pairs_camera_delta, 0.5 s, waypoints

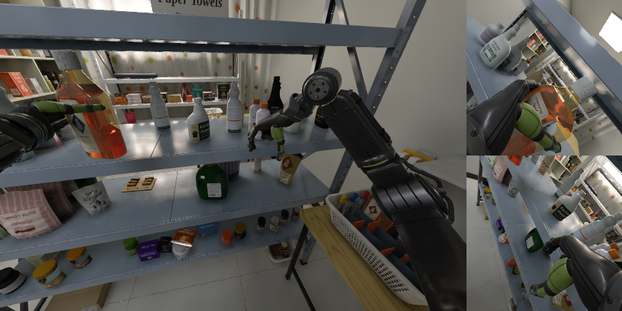R 98 -12 482, 1 84 54, -77 -34 54, 78, tips 15 0 124, 24 93 125, 6 94 125, -10 40 66, -22 39 59. L -384 -131 396, 35 -47 81, 94 18 -30, 96, tips 12 18 120, 20 -112 120, 3 -112 123, -13 -111 120, -30 -107 100. Base. Head -7 30. Camera 1435, 0 -87 -50

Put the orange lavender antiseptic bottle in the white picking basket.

R: position x=-3 y=-60 z=-26 rotation rx=-0.8 ry=-4.6 rz=-4.1 grip=+1 thumb thumb_x=+0 thumb_y=+0 thumb_z=+0 index index_x=+0 index_y=+0 index_z=+0 middle middle_x=+0 middle_y=+0 middle_z=+0 ring ring_x=+0 ring_y=+0 ring_z=+0 little little_x=+1 little_y=+0 little_z=-1 | L: position x=+121 y=-6 z=+1 rotation rx=+0.2 ry=+8.1 rz=+4.8 thumb thumb_x=+1 thumb_y=-33 thumb_z=+4 index index_x=+0 index_y=+17 index_z=+5 middle middle_x=+2 middle_y=+17 middle_z=+2 ring ring_x=+2 ring_y=+10 ring_z=+3 little little_x=+0 little_y=+3 little_z=+2 | base forward=+0 left=+0 turn_left=+0.0
